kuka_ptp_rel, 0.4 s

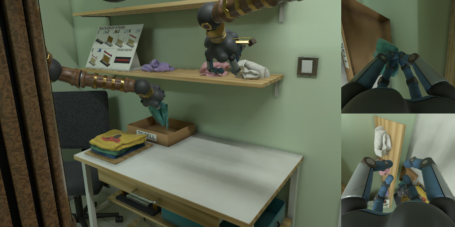R joints 64 92 -106 138 26 -61 -52, 683 -203 478, 77 16 -61, -57 61 -56, 49, tips 0 -34 179, 35 0 179, 0 34 179, -35 0 179. L joints 51 54 -105 92 -13 -70 -60, 854 314 232, 81 36 -46, 18 60 78, 4, tips 0 11 182, 11 -2 181, 3 -12 180, -11 2 180. Torso joints 523. Base. Camera -357 -725 617, 76 59 -28, 61 -79 -4

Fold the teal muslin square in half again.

R: GRIP(49.4)
L: PTP_REL {A1 -3.51, A2 -0.85, A3 4.22, A4 -10.66, A5 -1.18, A6 7.52, A7 5.16}
L: GRIP(0.0)
L: SET_thumb({thumb_x 0.0, thumb_y -5.6, thumb_z -5.1})
L: SET_index({index_x -7.7, index_y 0.0, index_z -8.6})
L: SET_middle({middle_x -0.9, middle_y 7.6, middle_z -8.5})
L: SET_ring({ring_x 7.7, ring_y 0.0, ring_z -8.5})
